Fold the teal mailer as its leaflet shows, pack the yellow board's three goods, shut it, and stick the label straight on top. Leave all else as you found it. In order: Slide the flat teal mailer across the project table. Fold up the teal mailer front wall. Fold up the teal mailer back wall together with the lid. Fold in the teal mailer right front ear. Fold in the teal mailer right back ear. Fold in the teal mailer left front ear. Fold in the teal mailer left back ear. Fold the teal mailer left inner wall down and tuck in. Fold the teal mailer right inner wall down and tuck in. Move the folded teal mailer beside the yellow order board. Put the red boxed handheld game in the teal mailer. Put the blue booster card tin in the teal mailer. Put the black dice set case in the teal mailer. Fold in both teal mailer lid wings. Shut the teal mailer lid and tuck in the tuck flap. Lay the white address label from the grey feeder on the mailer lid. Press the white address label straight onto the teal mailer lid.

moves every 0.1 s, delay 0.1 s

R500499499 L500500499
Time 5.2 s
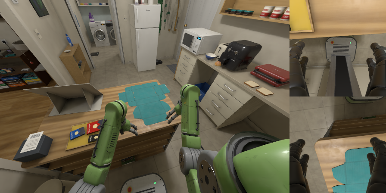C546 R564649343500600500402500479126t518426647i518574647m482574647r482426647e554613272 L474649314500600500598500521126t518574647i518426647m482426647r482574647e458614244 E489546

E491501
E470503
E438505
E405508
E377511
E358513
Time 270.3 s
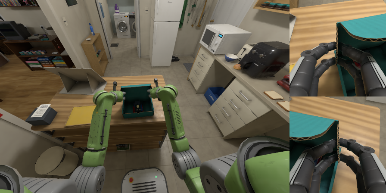C548 R518628378479564574595497530000t519496646i518507646m482507646r482495645e549624265 L462628371502564576600503494000t518504646i518492646m482492645r482504645e457613249 E494548

R491503494504518504500 L510502496505481497500
R491504494505517504500 L510504496507483497500
R494508490511511504500 L508508492511490499500
R498512486516504504500 L505511487516496501500
R500514483518500503500 L504513484518499502500
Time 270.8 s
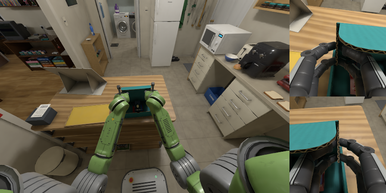C549 R516630374496553585600502503000t519496645i518508646m482507646r482495645e550629255 L465631368483553583598498521000t518504646i518492646m482492645r482504645e457618241 E494548

R501514484517499502500 L503514484518501502500
R501516486515496500500 L502516486515504503500
R502518488513494499500 L501517488513506505500
R503518489512493497500 L500517489511507506500
R503518490511492495500 L499518490510507507500
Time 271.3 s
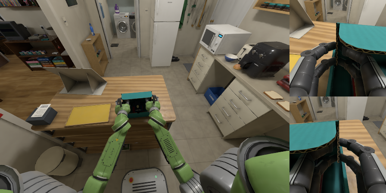C548 R517636368491528596600502509000t519496645i518508646m482507646r482495645e558635240 L466637362485527595599498516000t518503646i518492646m482492645r482504645e452626227 E494548

R503520491510494495500 L499519492509506507500
R502520493509496497500 L500519493507504506500
R500515496504497498500 L501514496504502504500
hold
hold
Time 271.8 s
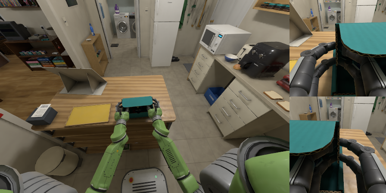C548 R518641365484512598598495517000t519496645i518508646m482507646r482495645e561637235 L466642359490512599599505509000t519503646i518491646m482493645r482505646e451631223 E494548

R499508500498500499500
hold
hold
R499507500t499523484i500464476m500465476r500533477
Rt500508496i500486494m500487494r500512494
Rt500499500i500500501m500501500r500499500
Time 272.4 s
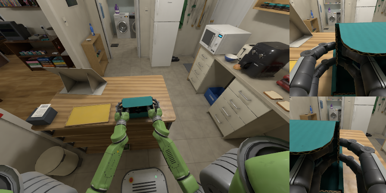C548 R518641365484511598598495517000t519496645i518508646m482507646r482495646e561638235 L466642359490511599599505509000t519503646i518491646m482493645r482505646e451632223 E494548

Rt500499500i500501500r500499500
Rt500498500m500501500r500499500
Rt500498500i500500499m500501499r500498500
Rt500494500i500503499m500504499r500494500
Rt500488501i500510499m500511499r500488500
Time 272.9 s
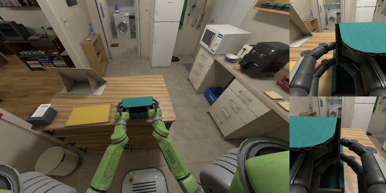C548 R518643365484513598598495517003t519493645i518513647m482511647r482492646e561637235 L466642358491511599599505509000t519503646i518492646m482493645r482505646e451631222 E494548

R500501500t500489501i500511499m500512499
Rt500492501i500507500m500507500
Ri500501501m500501501
hold
R501500499499500500500
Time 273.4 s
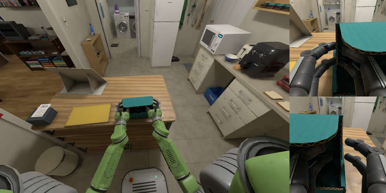C548 R518643365484514598598495517025t519480647i518521647m482521647r482481646e561637235 L466642358491511599599505509000t519503646i518492646m482493645r482505646e451631223 E494548

R503498491495500501500
R504496483491499501500r500499501
R505495478489499502500
R505495478489499502500 L500507500497500500500
R506495480490499500500
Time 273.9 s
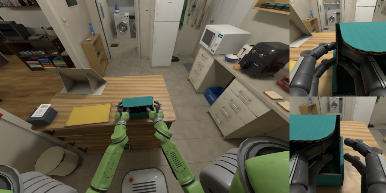C548 R520642357482528594598500518024t519480647i518521647m482520647r482480647e564632229 L466642359491512599600505509000t519503646i518492646m482493645r482505646e451631223 E494548

R507496483490498499500e503493489 Lt500469477i500545461m500541466r500462472
R508497484490498498500e501498491
R509497484490497498500t500497500i500502500m500503500r500498500e499500491 Le500499501
R514499483488494497500t500492500i500508500m500508500r500492500e493500490 Le500497501
R518500482486491496500t500487500i500513500m500513500r500487500e485500491 Le500496501
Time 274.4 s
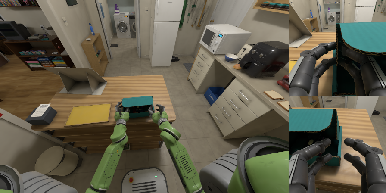C548 R524640347479545586597500524030t519477647i518523647m482523647r482477647e564629223 L466641358491512599600505508000t519503646i518492645m482493645r482505646e451630222 E494548

R518495484485490495500t500484500i500517500m500517500r500483500e480503502 Le500496501
R514486488485489495500t500485500i500516500m500516500r500484500e479503519
R507472497485487495500e483500541
R501459506486487494500
R498455515487487493500
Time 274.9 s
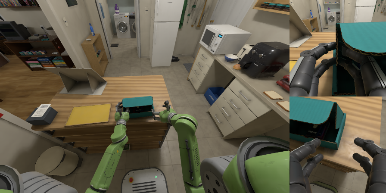C548 R529631342467567566590500544069t519458647i518542647m482542647r482458647e555630235 L466642358491512599600505508000t519503646i518492645m482493645r482505646e451630223 E494548

R495457522487487493500
R490464532489486493500e495467577 Le500505500
R486474541490485493500e494472580
R483480545491484493500e492471575 Le500502501
R483483544493484492500
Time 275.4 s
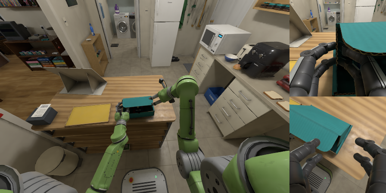C548 R523615358463583542575500567069t519457647i518543647m482543647r482457647e551614275 L466642358491512599600505508000t519503646i518492645m482493645r482505646e451632222 E494548

R484490531495485491500
R484495517497485490500
R485500504500485490500
R486503498501485490500
R486504495501485489500
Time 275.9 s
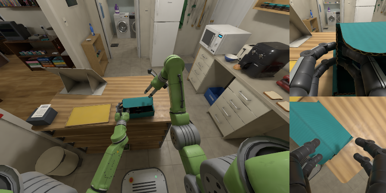C548 R515613366469591528552492585069t519457647i518543647m482543647r482457647e546603289 L466642358491512599600505508000t519503646i518492645m482493645r482505646e451632222 E494548

R486503495501485489500 Lt499469478i500545463r500462471
R486503496501485489500
R486503496501484489500
R486503495501484489500
R486503495501485489500
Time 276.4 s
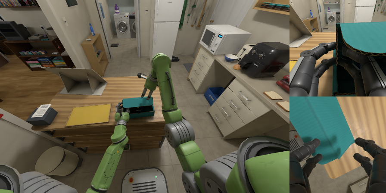C548 R508615364481596522523482596069t519457647i518543647m482543647r482457647e540600291 L466642358491512599600505508000t518503646i518492645m482493645r482505646e451632222 E494548

R486503495501485489500
R486503495501485489500
R486504495501485489500
R487504496501485490500 Lt500476485i500537475m500534476r500469480
R492508497500491494500 Lt500491496i500514494m500513494r500488495
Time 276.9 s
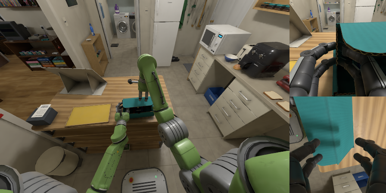C548 R501617361494598521492479597069t519457647i518543647m482543647r482457647e533598291 L466642358491512599600505508000t518504646i518492645m482493645r482505646e451632222 E494548

R497513500500497498500 Lt500501500i500500501m500499500r500501500
R500515501 Lt500501500i500499500m500499500
R501515501500500500500 Lt500501499i500499499m500499499r500501499
R501509501 Lt500502499i500499499m500499499r500501499
Lt500507500i500495500m500495500r500506500
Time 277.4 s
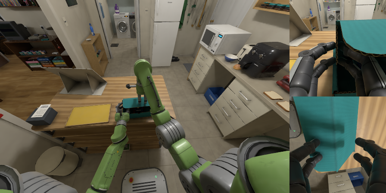C548 R500623362496598520488480597069t519457647i518543647m482543647r482457647e532603291 L466644358491514599600505508002t519507646i518489646m482490645r482508646e451632222 E494548

Lt500509500i500493500m500492500r500508500
R500500498r500501499 Lt500506501i500495501m500495501r500507501
Li500499501m500499501r500503501
Li500502501
L500500500i500502500
R500501500 L500500501
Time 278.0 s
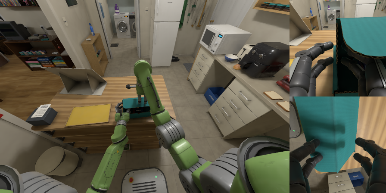C548 R500623361496598520489479597069t519457647i518543647m482543647r482458646e532603291 L466644358491514599599505509014t519515647i518484647m482485647r482515647e451632222 E494548

hold
hold
L501500499
Rr500500501
Lt500505500i500495500m500495500r500505500
hold
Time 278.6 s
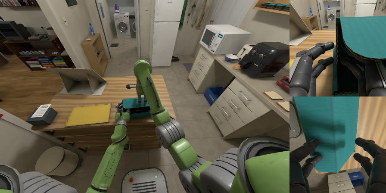C548 R500624362496598520489479597069t519457647i518543647m482543647r482457646e532603291 L466644358491514599599505509014t519515647i518485647m482485647r482515647e451632222 E494548

hold
hold
L500498494498501499500
L500496486494501498500e497491488
L500495479491502496500e496488484
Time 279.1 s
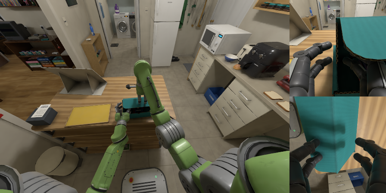C548 R500624362496598520489479597069t519457647i518543647m482543647r482457647e532603291 L466644357492516598600504508023t519520647i518480647m482480647r482520647e451630220 E494548

L501494477490502496500
L499494478490502497500e497489484
L498496480490502498500e498493486
Rr500499500e500502500 L498496482490502499500e500493488
L497496482490502500500e501494489
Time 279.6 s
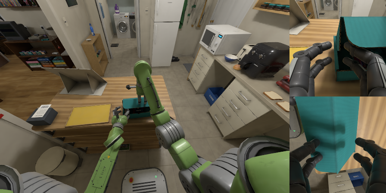C548 R500624362496598520489479597069t519457647i518543647m482543647r482457647e532604291 L465643346496534594600500504023t519520647i518480647m482480647r482520647e449625212 E494548

L490495485489503500500e507497493
L480493490486505500500e518500501
L477491496484507501500e522501516
L482491501483509502500
L488493506483510502500e509505541
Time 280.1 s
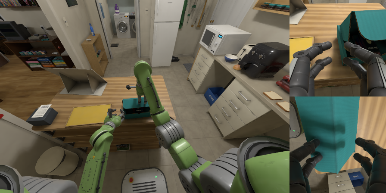C548 R500625362496598520489479597069t519457647i518543647m482543647r482457647e532604291 L457641340504556583600501495023t519520647i518480647m482480647r482520647e457625216 E494548

R501500499 L493494510484510503500e502505548
L496494513484510504500
L497494513484510504500
L497496512484510504500
L497495512484510504500e494487549
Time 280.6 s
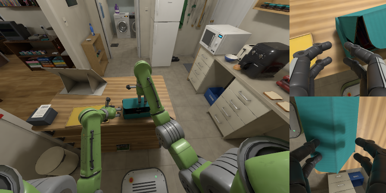C548 R500624362496598520489479597069t519457647i518543647m482543647r482457647e532604291 L454639346513577562597502476023t519520647i518480647m482480647r482520647e456622240 E494548

Re500502500 L498495512485510503500e493488547
L497496511487511503500
L496498509491512502500e493491533
L496499506497514500500
L495501505501516498500
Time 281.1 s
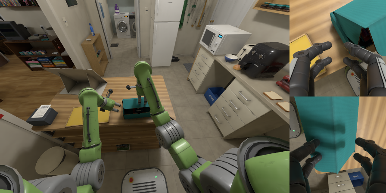C548 R500624361496598520489479597069t519457647i518543647m482543647r482457647e532604291 L453637351520589541590500456023t519520647i518480647m482480647r482520647e452617259 E494548

Rr500501500 L495502504504517497500
L495503503505518496500
L495503503505518496500
L495503504504517496500
L494503504504517496500
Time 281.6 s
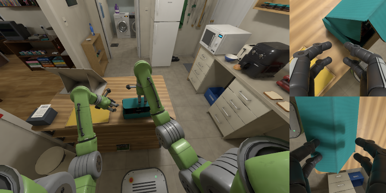C548 R500624361496598520489479597069t519457647i518543647m482543647r482457647e532604291 L450638354538585537571499430023t519520647i518480647m482480647r482520647e447616264 E494548

L495504504505517496500
L498505505505517496500
L501508507503517495500
L504511508502518495500
L506514509502518495500
